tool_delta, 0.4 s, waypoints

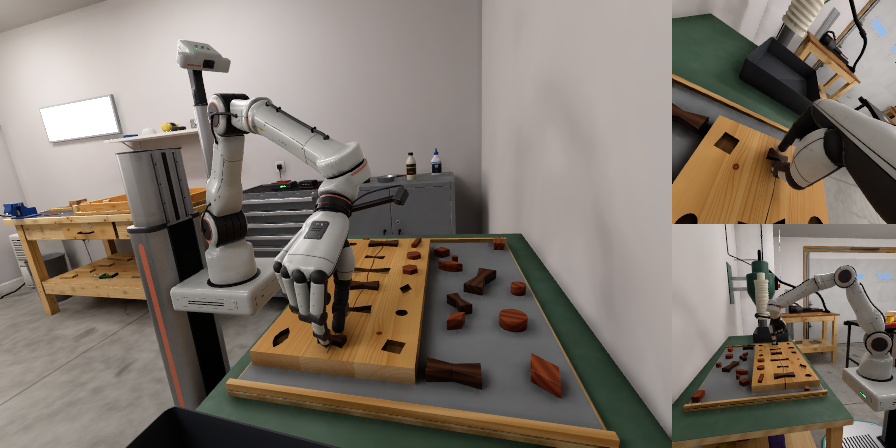R -40 304 497, -2 100 -5, -48 -5 -87, 10, tips 21 43 176, 22 86 178, 10 63 91, -14 60 81, -31 58 74. Base. Camera 369, -3 25 97, 99 10 0

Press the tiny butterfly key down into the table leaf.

R501482485507499500511t501493500i499511500m499498510r500497508l500497507 B500500500
